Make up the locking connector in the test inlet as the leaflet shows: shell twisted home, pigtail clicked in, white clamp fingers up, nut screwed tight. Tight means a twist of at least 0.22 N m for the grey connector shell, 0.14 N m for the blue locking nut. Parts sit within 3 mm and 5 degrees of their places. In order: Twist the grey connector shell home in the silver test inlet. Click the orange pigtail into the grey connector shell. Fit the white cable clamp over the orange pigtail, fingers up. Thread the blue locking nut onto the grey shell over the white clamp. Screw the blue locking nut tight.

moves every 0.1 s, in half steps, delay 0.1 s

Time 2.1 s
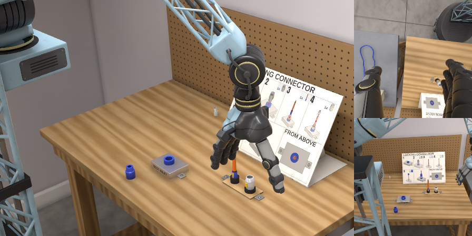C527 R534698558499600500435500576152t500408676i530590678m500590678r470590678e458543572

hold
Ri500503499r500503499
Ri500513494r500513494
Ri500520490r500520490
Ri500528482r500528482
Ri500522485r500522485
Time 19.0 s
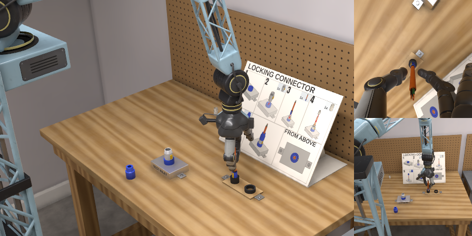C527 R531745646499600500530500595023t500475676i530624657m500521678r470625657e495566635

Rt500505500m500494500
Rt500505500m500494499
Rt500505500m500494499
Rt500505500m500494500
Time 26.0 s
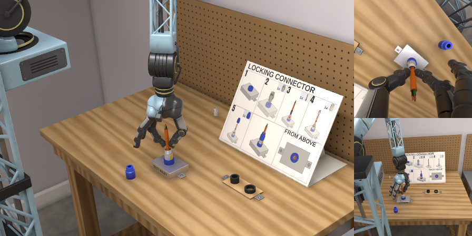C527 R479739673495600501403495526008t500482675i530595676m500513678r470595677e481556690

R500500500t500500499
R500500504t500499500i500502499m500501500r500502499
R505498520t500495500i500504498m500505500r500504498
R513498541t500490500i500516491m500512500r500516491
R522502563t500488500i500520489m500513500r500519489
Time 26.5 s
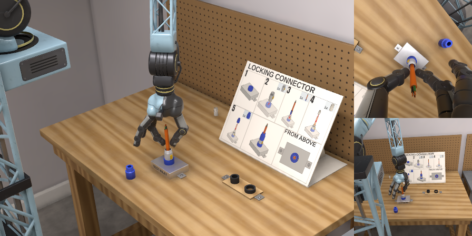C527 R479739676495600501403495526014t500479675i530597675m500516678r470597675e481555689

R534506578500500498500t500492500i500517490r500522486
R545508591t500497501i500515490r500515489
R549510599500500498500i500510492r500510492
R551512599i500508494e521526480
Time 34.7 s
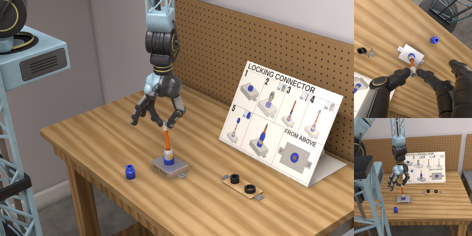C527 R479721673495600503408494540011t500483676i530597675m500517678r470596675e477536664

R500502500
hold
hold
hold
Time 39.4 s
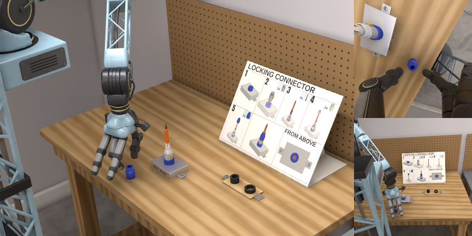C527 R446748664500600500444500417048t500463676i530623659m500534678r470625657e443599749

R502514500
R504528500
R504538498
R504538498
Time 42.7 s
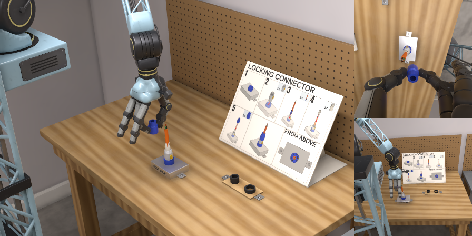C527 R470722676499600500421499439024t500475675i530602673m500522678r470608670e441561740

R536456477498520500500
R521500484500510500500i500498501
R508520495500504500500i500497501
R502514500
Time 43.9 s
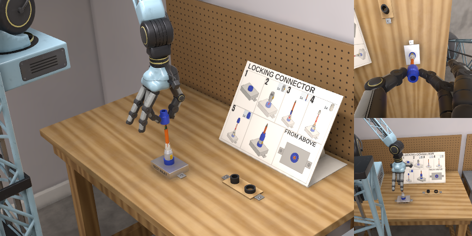C527 R479715673499600499413499451024t500475675i530595676m500522678r470608670e444553733

R502542502498484500500
R498544498500484500500
R500542498500486500500
R500536500500488500500
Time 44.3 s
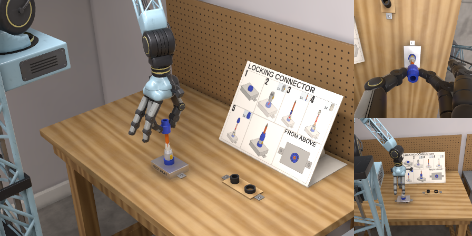C527 R479726673499600497420497440024t500475675i530595676m500522678r470608670e447566738

R500530500500490500500
R498532500500492498500
R500538500500494498500
R500540500500494500500
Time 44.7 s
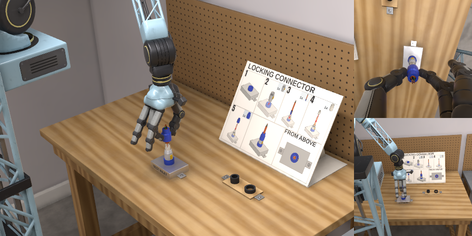C527 R479732673499600497424497435024t500475675i530595676m500522678r470608670e448571739

R500536500500494500500
R500522500
hold
R500500500
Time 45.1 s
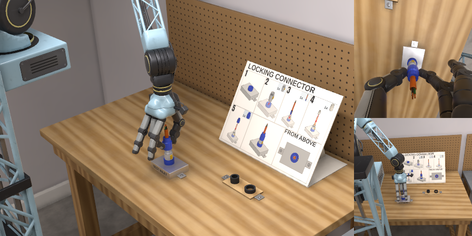C527 R479739673499600497426497433024t500475675i530595676m500522678r470608670e450579741

hold
hold
hold
R500500500500504500500m500478492
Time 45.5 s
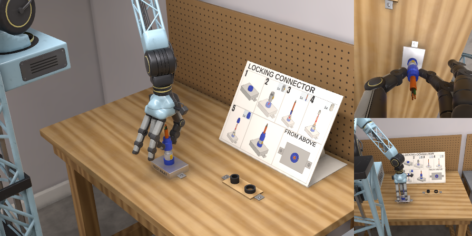C527 R479739673499600497426497433024t500475675i530595676m500522678r470608670e450579741

R502502500500510500500t500513496m500479492
R502504500500522500500m500480493
R500504500500536500500t500512496
R500502498500550500500m500481493
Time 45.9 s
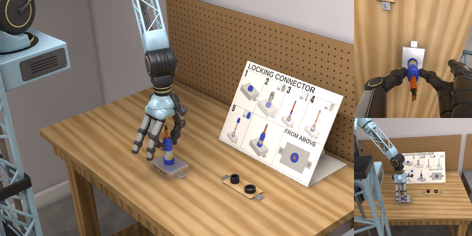C527 R479740673499600497419497442024t500475675i530595676m500522678r470608670e452578738

R500500500500558500500t500511496e526478470
R500500500500558500500
R500502500500556502500
R500502500500548502500
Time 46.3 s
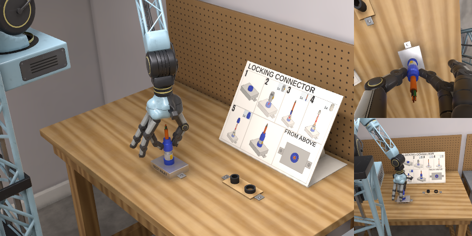C527 R479740673498600497404498474024t500475675i530595676m500522678r470608670e456574734

R500502500500536500500
R500504500500522500500
R500504500500514500500
R500504500500514500500
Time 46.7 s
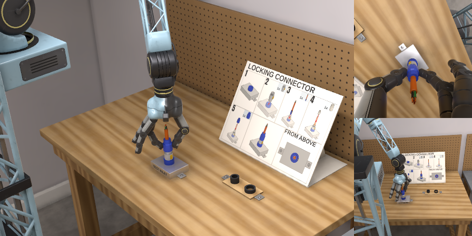C527 R479741673498600498400498502024t500475675i530595676m500522678r470608670e461571729

R500500500500518500500
R500500500500532500500
R500502502500548500500
R502500500502570500500
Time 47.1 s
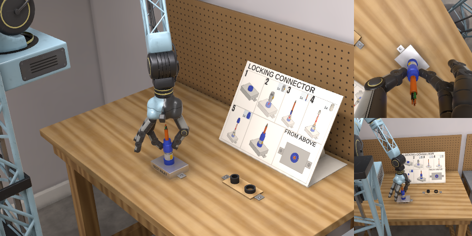C527 R479741673497600498401498517024t500475675i530595676m500522678r470608670e463570726

R502500500502588500500e540472437
R502500500500600502500
R502500502500604502500
R502500502500604500500
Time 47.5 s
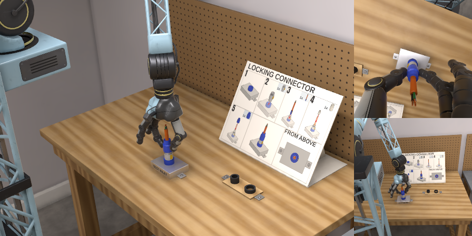C527 R479741673497600500429498570024t500475675i530595676m500522678r470608670e471564713

R502500500502602500500
R504500500502602500500
R504500500502604500500
R504500500500604502500
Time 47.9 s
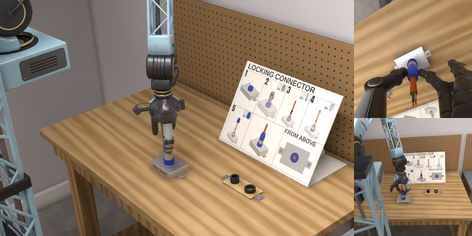C527 R479741673499600502505498600024t500475675i530595676m500522678r470608670e480559695

R504500500500604502500
R504500500502604500500
R504500500502604500500
R504500498500604500500
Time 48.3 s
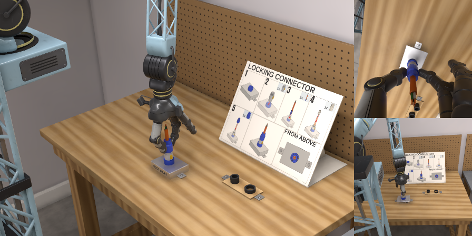C527 R479741673500600503573498568024t500474675i530595676m500522678r470608670e484557685

R506500498500604500500
R504500498500604500500
R504500498500604498500
R504500498500604498500
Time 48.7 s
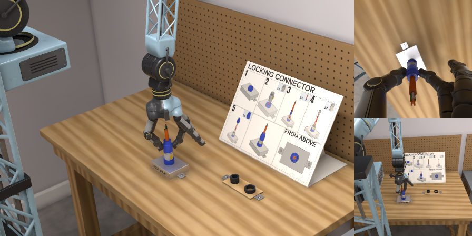C527 R479741673501600502600498508024t500474675i530595676m500521678r470608670e486557680

R504500498502602500500
R504500496502602500500
R504500496500600500500
R502500498500576498500
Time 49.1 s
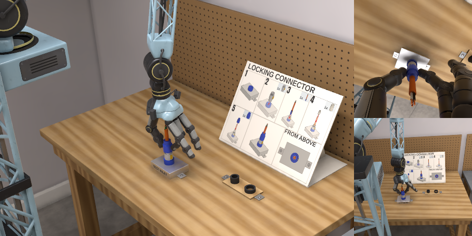C527 R479741673502600500578498438024t500473675i530595676m500521678r470608670e487557674

R502500498500546498500
R502500498500522500500t500514496
hold
hold
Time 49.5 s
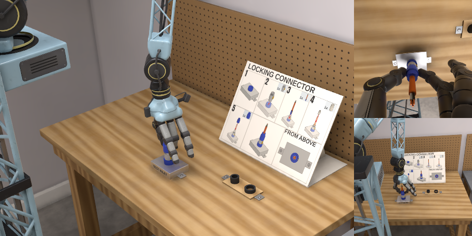C527 R479742673502600499547498412024t500473676i530595676m500521678r470608670e488557671

R500500500500506498500
R498500502500516498500e499500510
R498500502500532500500
R498500502500548500500
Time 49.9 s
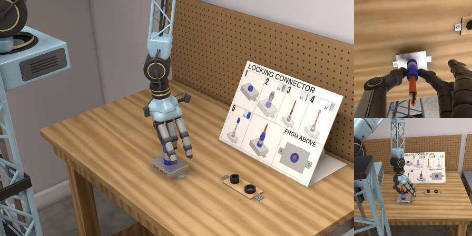C527 R479742673503600499539498408024t500474675i530595676m500522678r470608670e488557672

R500500500500572500500t500511496m500482493
R500500500500594500500
R500500500500604500500
R500500500500606500500
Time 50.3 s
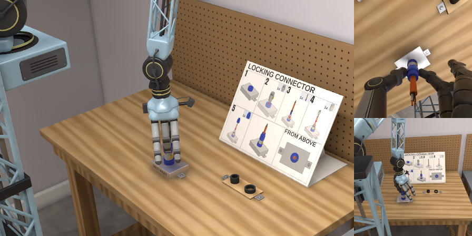C527 R479742673502600497493498400024t500475675i530595676m500522678r470608670e489557668

R500500500502606500500
R500500500502606500500
R500500498502606500500
R500500500500600500500
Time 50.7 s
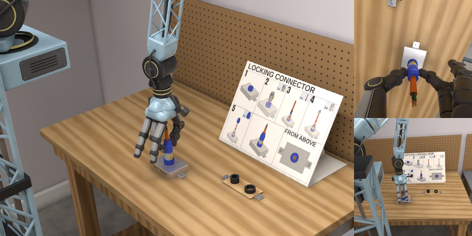C527 R479742674499600497418498443024t500475675i530595676m500522678r470608670e493560653

R500500500500574500500
R500500500502542500500
R500498500502518500500
Rt500512497m500480493
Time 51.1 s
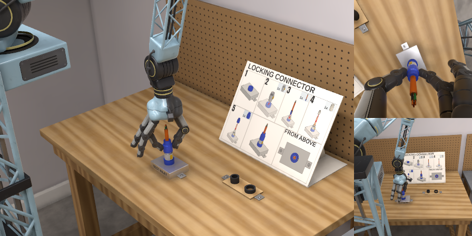C527 R479742674498600498401498485024t500475675i530595676m500522678r470608670e494562645

R500500500
hold
Rt500509497m500485495
Rt500503499m500495499
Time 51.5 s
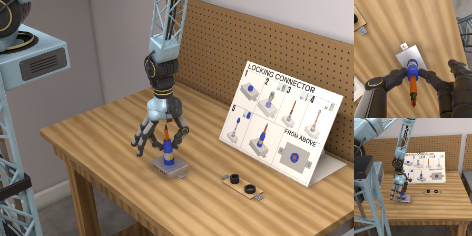C527 R479742674498600498401498487025t500475676i530595676m500522678r470608670e494562643

R500500500500498500500t500499500m500500499
R500500500500496500500m500501500
R500500500500496500500t500499500
R500500500500492500500t500499500m500501500
R500500500500486500500t500497500m500502500
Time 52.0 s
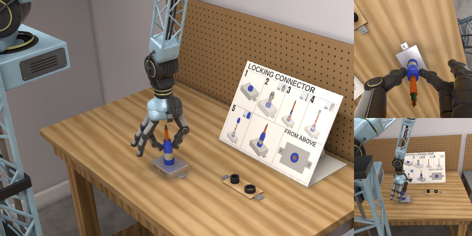C527 R479742674498600498401498485028t500473676i530595676m500524678r470608670e494562644

R500500500498472500500t500492500i500510495m500508500r500505496
R500500500498454500500i500517491r500509494
R500500502500428500500t500495500i500517490m500505500r500509493e491486565
R500500500500406500500t500499500i500516489r500512491
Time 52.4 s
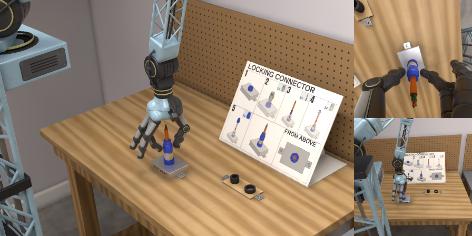C527 R479742674498600497406497465039t500467676i530603672m500530678r470611668e493560650

R500500502500394500500i500514489r500509492
R498500500500392500500i500511492r500507494
R500498500498394500500i500507495
R500498500498394498500i500503497r500502498
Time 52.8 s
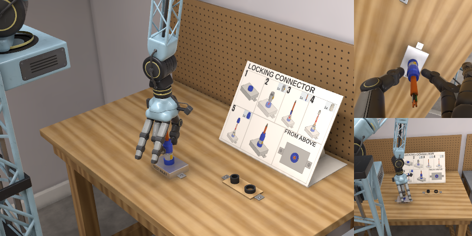C527 R479742673500600497463498407042t500466676i530623658m500532678r470623658e490558666

R500500502500394500500
R500500500500394500500i500501499
R500500498500394500500i500505496
R498500502500394500500i500505496
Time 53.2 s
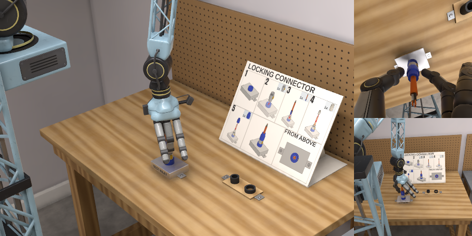C527 R479742673502600498531498405042t500466676i530620661m500532678r470624657e489557671

R500500500498396500500
R500500500500396498500
R500500498500396498500
R498500500500394500500
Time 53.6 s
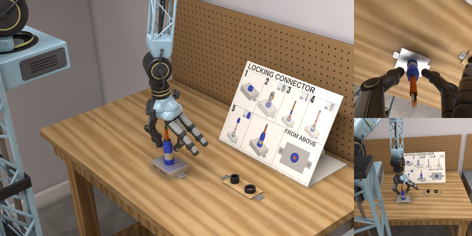C527 R479742674503600501593497464042t500466676i530624658m500531678r470624657e487557678

R500500500498394500500
R500500500498394500500
R500500500500394500500e487502537
R500500498500396500500
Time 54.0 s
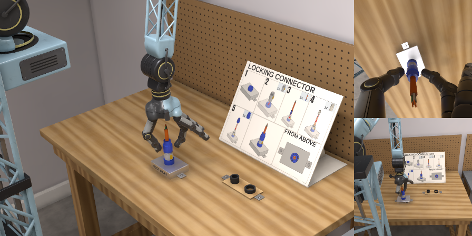C527 R479742674502600502595498532042t500466676i530624658m500532678r470624657e485557682

R498500500500396500500
R500498502498394500500
R500500500498394498500
R500500500500394498500
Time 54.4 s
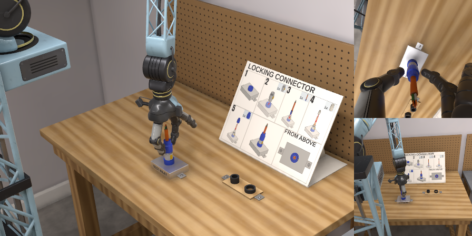C527 R479742673499600503544498590042t500466676i530624658m500531678r470624657e482558691

R498500500500396500500
R500500498498396500500
R500502498498394500500
R500500502498394498500
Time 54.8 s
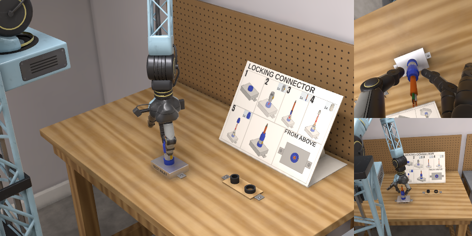C527 R479742673497600502468497595042t500466676i530624658m500532678r470624657e476561704

R500500502500396498500
R500500500500398498500
R500502498500402498500
R500502500498404498500
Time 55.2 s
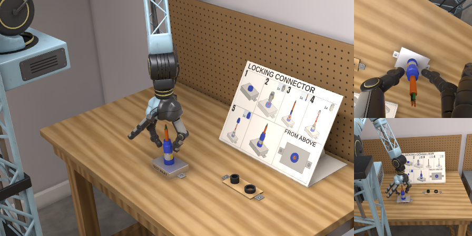C527 R479742673497600500407497537042t500466676i530624658m500531678r470624657e464570725

R498500500498404498500
R500500502500406498500
R500500500500420500500
R500500500500444500500
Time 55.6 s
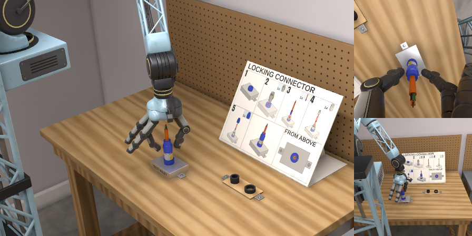C527 R479742673498600498403498476042t500466676i530624658m500532678r470624657e456576735

R500500498500470498500
R500500498500488498500
hold
hold
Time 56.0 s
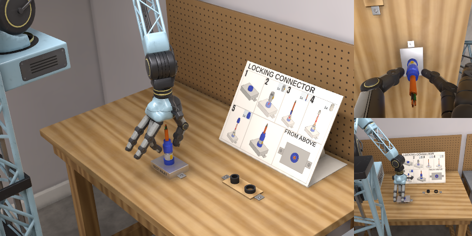C527 R479742673499600497414498450042t500466676i530624658m500531678r470624657e452580740

R500500500500502500500t500502500i500501499m500498500
R500500500500504500500t500505500m500494500
R502500500500504500500t500505500
R502500500500506500500t500505500m500494500
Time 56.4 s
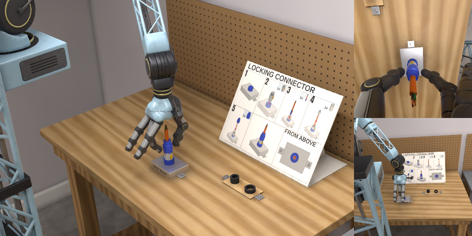C527 R479742673499600497413498451039t500468676i530623659m500530678r470624657e452580739

R500500500500508500500t500505500m500494500
R498500500500512500500t500505500
R500500500500528500500t500501500m500497499
R500500500500546500500t500508497i500500499m500487495r500497503
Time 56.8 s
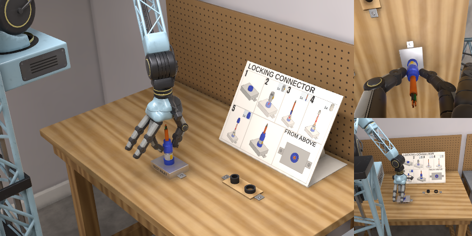C527 R479742673499600497409498458029t500472676i530623659m500524679r470624657e454578737

R500500498500568502500t500515494i500496503m500477490r500494505
R500500500500584502500t500516494i500492506m500476490r500493506
R502500500500592500500t500516494i500493506m500477491r500492506e544464443
R500500500500596500500i500495503m500476491r500492506
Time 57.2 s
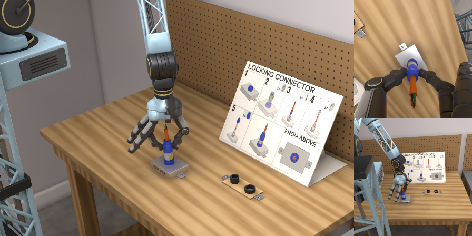C527 R479742673498600498400498501025t500474675i530615665m500522677r470620661e460573730

R500498500500600500500i500498501r500492506
R500498498502604502500i500498502r500492505
R500498498502606502500i500493504r500492505
R500500500500606500500i500494504m500477491r500492505
